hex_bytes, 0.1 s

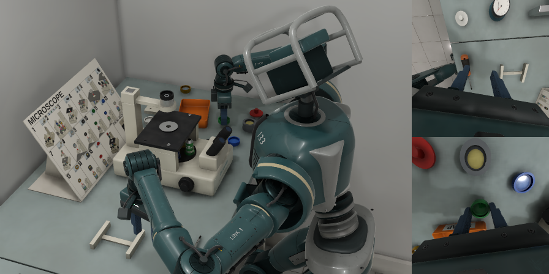R 48 1116 1748, 0 100 0, 3 0 -100, 41. L -156 984 1027, -1 100 0, -80 0 60, 48. Base. Camera 1161, -1 56 83, 100 1 0

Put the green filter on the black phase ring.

7A48626F38057F57C6B6E8008008008008008008FC800800800
